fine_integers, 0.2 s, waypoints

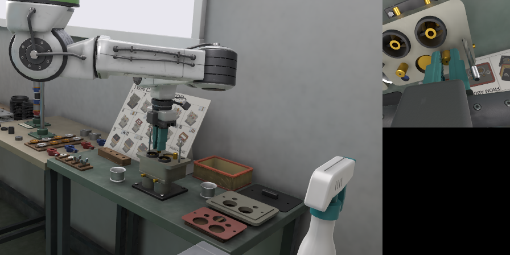R 765 69 935, 0 0 -100, 12 99 0, 13. Base. Camera -104 -782 1306, 75 62 -24, 65 -75 8
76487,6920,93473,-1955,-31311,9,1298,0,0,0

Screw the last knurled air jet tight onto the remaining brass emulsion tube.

76513,6904,93468,-14726,-27699,-24,17,-1,-2,1
